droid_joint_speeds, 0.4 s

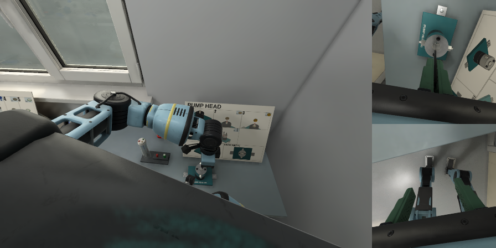R joints 36 -1 -82 109 30 -111 75, 172 77 128, 1 0 -100, 30 -95 0, 70. L joints 77 22 -98 97 68 -77 6, 389 63 139, 1 0 -100, 96 29 1, 4. Torso joints 518. Base. Head 22 48. Camera 84 29 721, 62 25 -74, 37 -93 0

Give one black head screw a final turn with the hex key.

[0.00, 0.00, 0.00, 0.00, 0.00, 0.00, 0.00, 0.37, -0.19, 0.13, 0.29, 0.09, -0.14, -0.21, 2.10, 1.00, 0.000, 0.000, 0.000, 0.000, 0.00, 0.00]
